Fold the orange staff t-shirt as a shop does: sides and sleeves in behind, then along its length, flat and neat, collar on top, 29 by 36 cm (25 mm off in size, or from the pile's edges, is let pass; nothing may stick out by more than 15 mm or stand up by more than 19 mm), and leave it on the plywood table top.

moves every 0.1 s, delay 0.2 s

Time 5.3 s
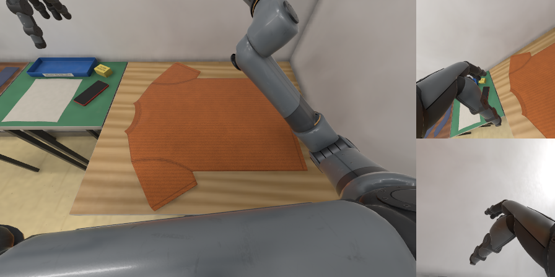C560 R536538390551504586418471550096t517487622i529606623m506607625r482607621e585597294 L418543347501600500510500401096t517513622i529394623m506393625r482393621e376539256

R473523486475487539500e511496497
R473520482474488536500e511496497
R477519480472490534500e511496496
R486521481470495529500e512496495
R504529484468502521500e514496493
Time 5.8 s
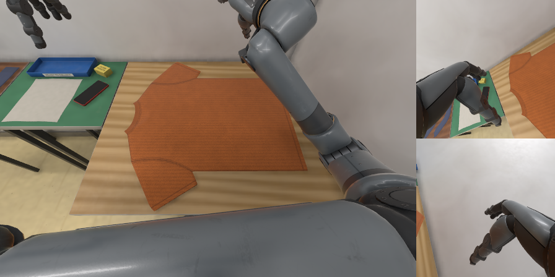C560 R521556384497567574443438554096t517487622i529606623m506607625r482607621e590595292 L418543347501600500510500401096t517513622i529394623m506393625r482393621e376539256

R526537490469510510500e515496490
R541539495474514499500e513497490
R546534496479513493500e511497492
R545528496483512491500e510498493
R542524495486511490500e508498494
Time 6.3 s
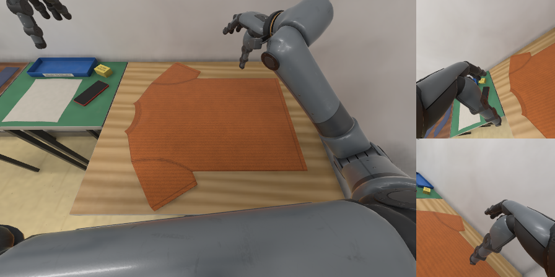C560 R527574375476592531469463587096t517487622i529606623m506607625r482607621e597593288 L418543347501600500510500401096t517513622i529394623m506393625r482393621e376539255

R537519493488510491500e507498495
R531515493490508493500e506498495
R525512493491506494500e504498496
R522509493493505495500e504498497
R516505494495504497500e503499499
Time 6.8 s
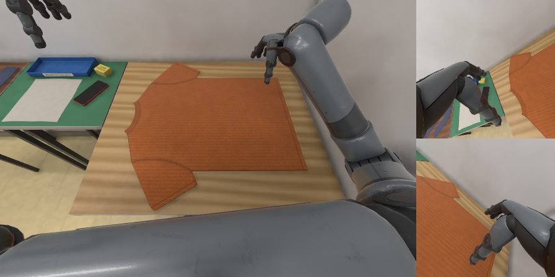C560 R549587371494599508484491598096t517487622i529606623m506607625r482607621e602592284 L418543347501600500510500401096t517513622i529394623m506393625r482393621e376539255

R513503495497503498500 L504498498
R510500496 L506497498
hold
R508499497
hold
